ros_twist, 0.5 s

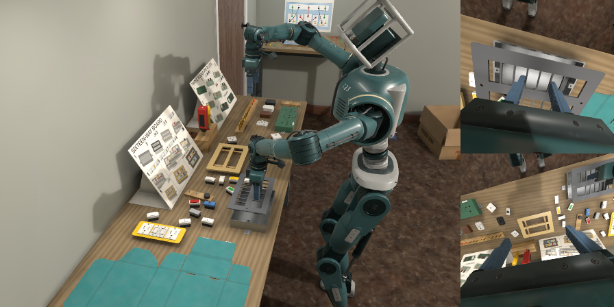R 491 -31 418, 0 0 -100, 0 100 0, 110. L 401 275 103, -1 -1 -100, 0 100 -1, 47. Base. Camera 177 1482 1047, 23 -82 -53, -97 -26 -2

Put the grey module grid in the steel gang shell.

right_twist: {linear: {x: 0.000, y: 0.000, z: 0.000}, angular: {x: 0.00, y: 0.00, z: 0.00}}
right_gripper: {position: 0.110}
left_twist: {linear: {x: -0.008, y: -0.001, z: -0.059}, angular: {x: 0.01, y: 0.02, z: 0.00}}
left_gripper: {position: 0.033}
cmd_vel: {linear: {x: 0.000, y: 0.000}, angular: {z: 0.000}}
